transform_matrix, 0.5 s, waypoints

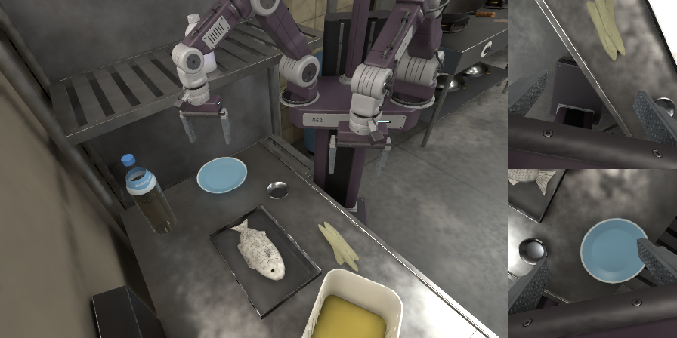R 336 -446 296, 0 0 -100, 0 -100 0, 110. L 407 -4 267, 0 0 -100, 0 -100 0, 110. Camera 1000 -101 834, -69 -22 -69, -20 97 -11
right matrix: 1.000 0.000 -0.001 0.336 0.000 -1.000 0.001 -0.446 -0.001 -0.001 -1.000 0.296; gripper: 0.110
left matrix: 1.000 0.000 -0.001 0.407 0.000 -1.000 0.001 -0.004 -0.001 -0.001 -1.000 0.267; gripper: 0.110

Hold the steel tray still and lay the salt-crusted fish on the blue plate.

right matrix: 0.998 0.057 -0.002 0.352 0.057 -0.998 0.002 -0.432 -0.002 -0.002 -1.000 0.283
left matrix: 0.997 -0.059 0.046 0.421 -0.058 -0.998 -0.016 -0.010 0.047 0.013 -0.999 0.254; gripper: 0.052
